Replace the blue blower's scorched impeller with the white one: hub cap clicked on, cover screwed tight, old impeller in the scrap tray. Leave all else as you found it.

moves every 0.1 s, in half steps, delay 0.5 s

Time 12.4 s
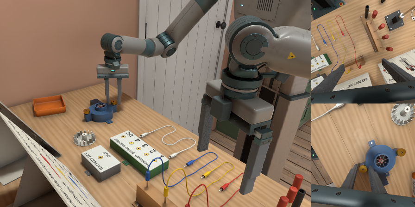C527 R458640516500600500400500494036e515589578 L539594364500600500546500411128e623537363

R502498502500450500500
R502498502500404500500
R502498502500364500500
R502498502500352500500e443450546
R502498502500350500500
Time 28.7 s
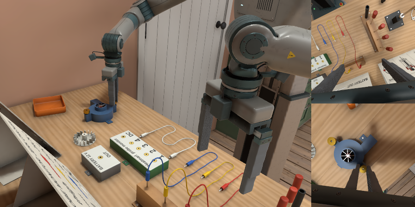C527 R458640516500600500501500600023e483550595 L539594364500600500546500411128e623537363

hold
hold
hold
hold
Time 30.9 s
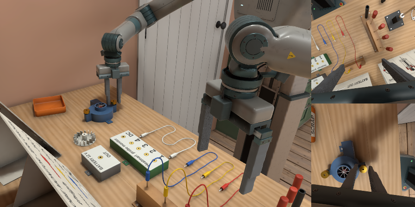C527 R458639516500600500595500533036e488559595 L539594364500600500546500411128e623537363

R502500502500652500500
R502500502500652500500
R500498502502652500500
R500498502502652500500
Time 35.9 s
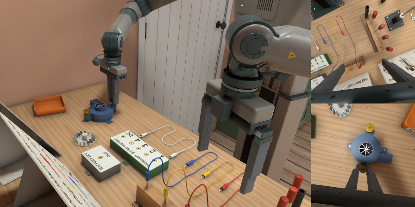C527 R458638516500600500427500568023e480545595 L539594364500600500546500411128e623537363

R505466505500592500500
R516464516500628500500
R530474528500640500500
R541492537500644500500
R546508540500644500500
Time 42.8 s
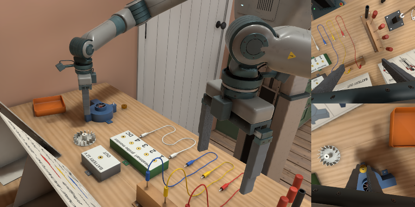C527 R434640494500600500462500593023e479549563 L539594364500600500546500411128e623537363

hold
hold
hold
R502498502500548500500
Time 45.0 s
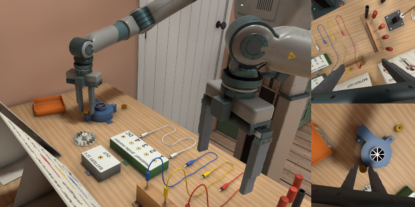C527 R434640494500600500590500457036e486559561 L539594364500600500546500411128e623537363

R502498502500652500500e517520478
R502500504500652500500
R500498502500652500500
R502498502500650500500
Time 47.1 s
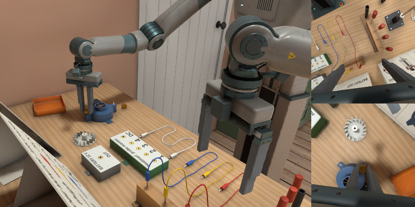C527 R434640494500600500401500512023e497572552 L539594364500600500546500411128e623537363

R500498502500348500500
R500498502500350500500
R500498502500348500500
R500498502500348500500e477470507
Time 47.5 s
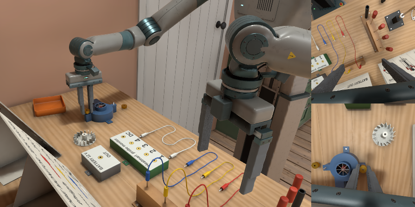C527 R434640494500600500431500428023e492567557 L539594364500600500546500411128e623537363

R500498502500348500500
R500498502500348500500
R500498502500348500500
R500498502500348500500
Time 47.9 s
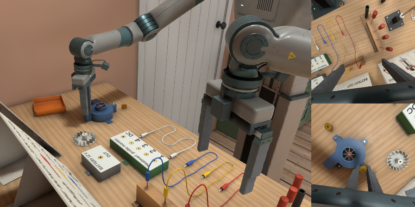C527 R434640494500600500510500400023e489563559 L539594364500600500546500411128e623537363

R500498502500348500500
R500498502500348500500
R500498502500348500500e486472498
R502498502500348500500
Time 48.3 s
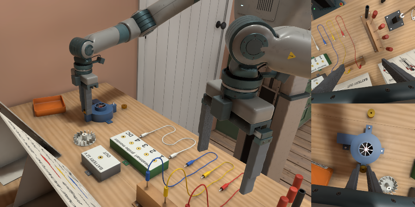C527 R434640494500600500582500442023e485559561 L539594364500600500546500411128e623537363

R502498502500350500500
R502498502500350500500
R502498502500348500500
R502498502500348500500
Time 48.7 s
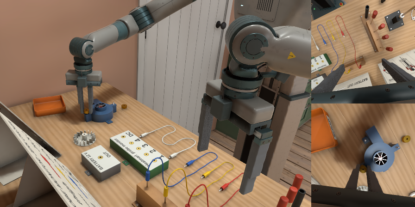C527 R434640494500600500597500524023e483555562 L539594364500600500546500411128e623537363

R502498502500348500500
R502498502500348500500
R502498502500356500500e491478491
R502498502500396500500
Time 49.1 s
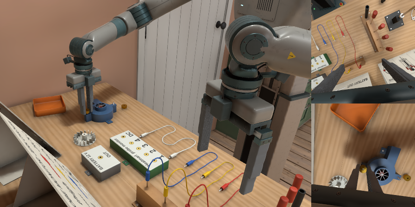C527 R434640494500600500545500589023e481552563 L539594364500600500546500411128e623537363

R502498502500442500513
hold
hold
hold
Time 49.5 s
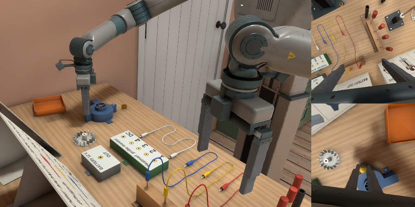C527 R434640494500600500472500596023e480550563 L539594364500600500546500411128e623537363

hold
hold
hold
R501498504500548500500
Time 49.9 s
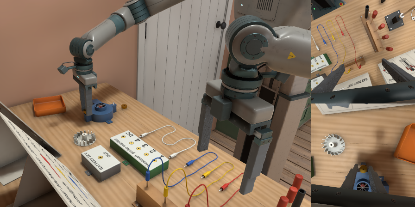C527 R434640494500600500440500580036e479547563 L539594364500600500546500411128e623537363

R501498504500594500500
R500498502500632500500
R502498502500646500500
R502498502500650500500
R502500504500652500500e509518493
R500498502500652500500
R502500504500652500500
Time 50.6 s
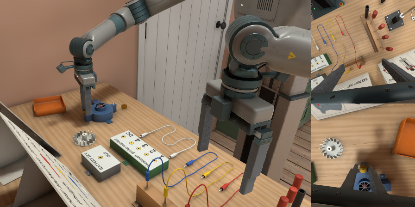C527 R434640494500600500458500591036e479548563 L539594364500600500546500411128e623537363

R502498502500652500500
R502498502500652502500
R502498502500652500500
R500498502500652500500e512518486
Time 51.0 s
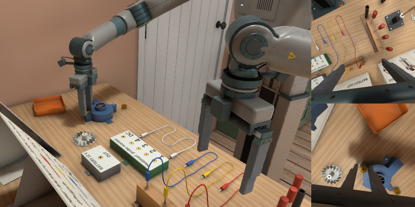C527 R434640494500600500539500592036e481551563 L539594364500600500546500411128e623537363

R501498504500652500500
R501500504500652500500
R502498504500652500500
R502498502500652500500
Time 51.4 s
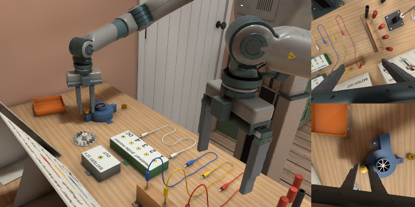C527 R434640494500600500598500520036e483556562 L539594364500600500546500411128e623537363

R502498502500652500500
R500498502500652500500e517518478
R501500504500652500500
R502498502500650500500
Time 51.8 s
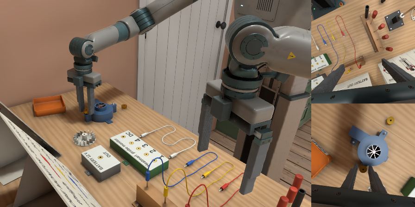C527 R434640494500600500579500439036e486560561 L539594364500600500546500411128e623537363

R502500502500650500500
R502498504500652500500e519520477
R501498504500652500500
R501498504500652500500
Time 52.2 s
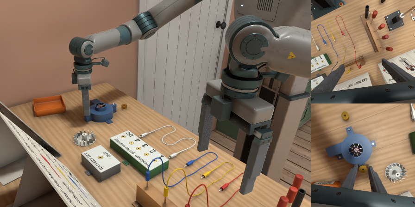C527 R434640494500600500505500400036e489563559 L539594364500600500546500411128e623537363

R501498504500652500500
R502498502500644500500
R502500504502604500500
R502498502502558502464
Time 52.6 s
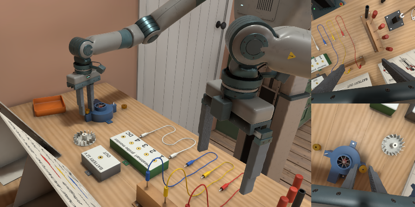C527 R434640494500600500428500431036e492567556 L539594364500600500546500411128e623537363

hold
hold
hold
hold
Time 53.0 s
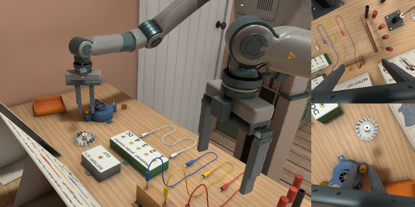C527 R434640494501600499400501507036e497571552 L539594364500600500546500411128e623537363

hold
R500498502500452500500e485486508
R500498502500404500500
R500498502498366500500
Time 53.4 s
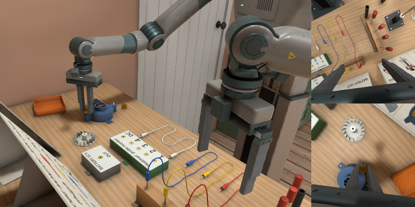C527 R434640494500600500403500524023e497572552 L539594364500600500546500411128e623537363

R500498502498354500500
R500498502500350500500
R500498502500348500500e474468514
R500498502500348500500
R500498502500348500500
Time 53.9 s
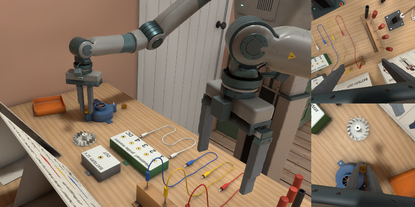C527 R434640494500600501400500493023e495570554 L539594364500600500546500411128e623537363

R500498502500348500500
R500498502500348500500
R500498502500348500500
R500498502500348500500e478470505
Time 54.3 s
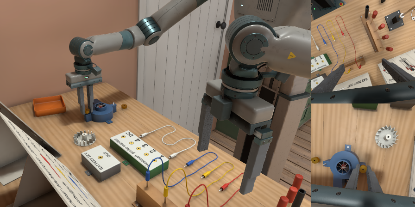C527 R434640494500600500431500428023e492567557 L539594364500600500546500411128e623537363

R500498502500348500500
R500498502500348500500
R500498502500350500500
R500498502500350500500
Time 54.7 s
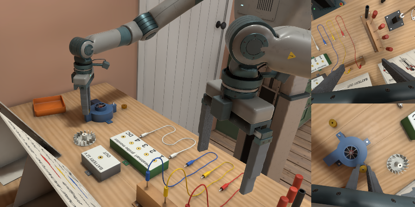C527 R434640494500600500510500400023e488563559 L539594364500600500546500411128e623537363

R500498502500348500500
R500498502500348500500
R500498502500348500500
R500498502500348500500e485474496
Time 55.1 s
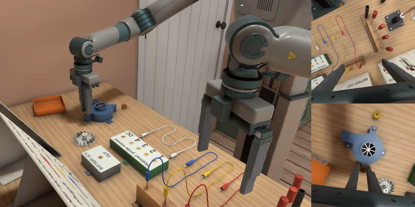C527 R434640494500600500582500443023e485558561 L539594364500600500546500411128e623537363

R500498502500348500500
R500498502500348500500
R500498502500348500500
R500498502500348500500
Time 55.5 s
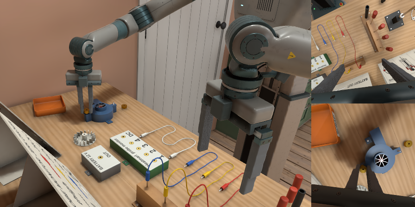C527 R434640494500600500594500534023e482554562 L539594364500600500546500411128e623537363

R500498502500348500500
R500498502500356500500
R500498502500396500500
R500498502500442500513
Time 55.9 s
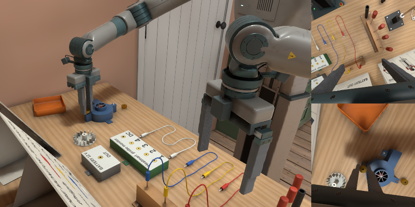C527 R434640494500600500535500594023e480551563 L539594364500600500546500411128e623537363

hold
hold
hold
R502498504
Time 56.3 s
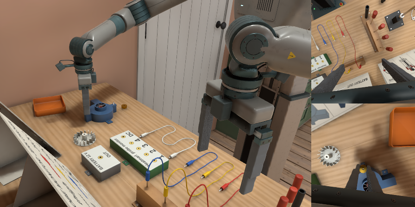C527 R434640494500600500454500589023e479548563 L539594364500600500546500411128e623537363

hold
hold
hold
R502498502500548500500e501500490
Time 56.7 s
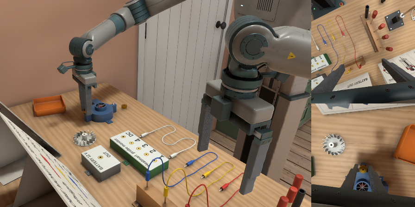C527 R434640494500600500440500580036e479548563 L539594364500600500546500411128e623537363

R502498502500596500500
R502498502500634500500
R502498502500646500500
R502498504500650500500
R501500504500652500500
R501500504500652500500e511516491
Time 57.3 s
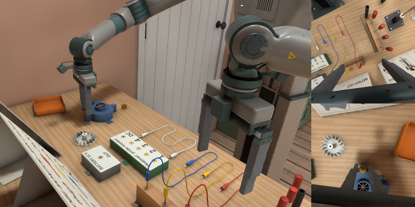C527 R434640494500600500458500591036e479548563 L539594364500600500546500411128e623537363

R500498502500652500500
R502498502500652502500
R502498502500652502500
R502498502500652500500
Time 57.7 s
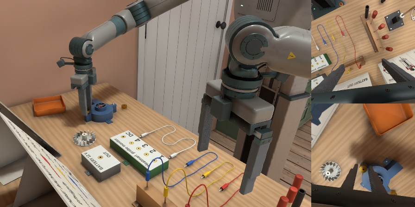C527 R434640494500600500539500592036e481551563 L539594364500600500546500411128e623537363

R502500504500650500500
R500498502500650500500e512518484
R502500504500652500500
R500498502500652500500
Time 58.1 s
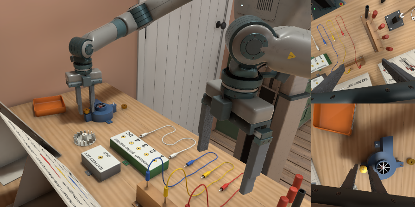C527 R434640494500600500595500530036e483554563 L539594364500600500546500411128e623537363

R502498502500652500500
R502498502500652500500
R502498504500652500500e518520482
R501498504500652500500
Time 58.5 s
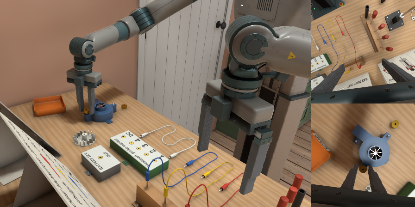C527 R434640494500600500585500448036e485558562 L539594364500600500546500411128e623537363

R502498504500652500500
R502498502500652500500
R502500504500652500500
R500498502500650500500e519520475
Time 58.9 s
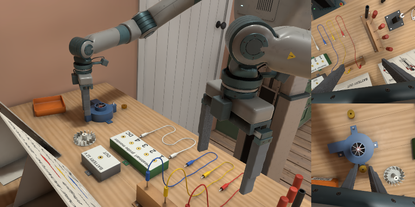C527 R434640494500600500516500401036e488562560 L539594364500600500546500411128e623537363

R502500502500650500500
R501498504500652502500
R502498502500644502500
R501498504502604500500
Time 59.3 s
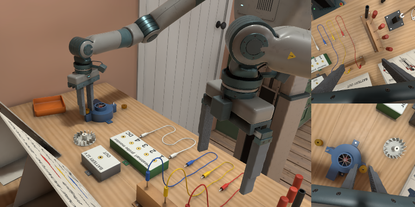C527 R434640494500600500444500417036e490565558 L539594364500600500546500411128e623537363

R500498502500558500464
hold
hold
hold
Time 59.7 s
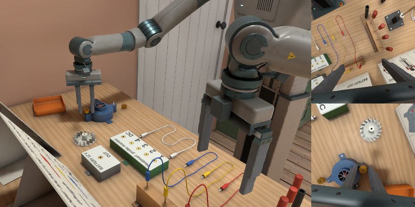C527 R434640494500600500400500498036e495571554 L539594364500600500546500411128e623537363

hold
hold
R502500504500452500500e487484506
R502500504500404500500
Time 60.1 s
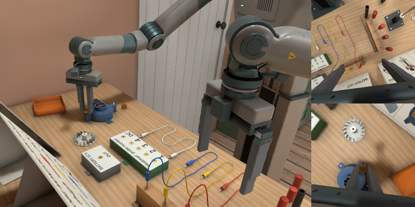C527 R434640494501600500403501523023e497572552 L539594364500600500546500411128e623537363

R502500504500366500500
R501500504500354500500
R501500504500350500500
R501500504500350500500e472470516
R501500504500348500500
R501500504500348500500
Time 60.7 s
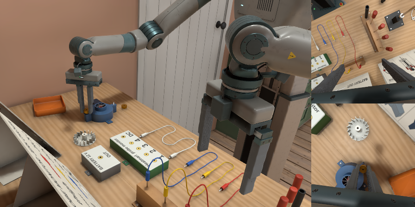C527 R434640494500600500400500493023e494569554 L539594364500600500546500411128e623537363

R500500502500348500500
R500500502500348500500
R500500502500348500500
R500500502500348500500
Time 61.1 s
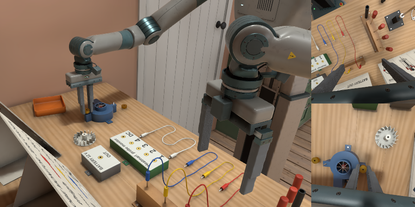C527 R434640494500600500439500421023e490565558 L539594364500600500546500411128e623537363

R500500502500348500500e480470505
R500500502500348500500
R500500502500348500500
R500500502500348500500
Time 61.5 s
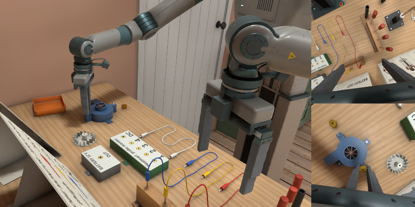C527 R434639494500600500520500402023e487561560 L539594364500600500546500411128e623537363

R500500502498348500500
R500500502498348500500
R502500502498348500500
R502500502500348500500
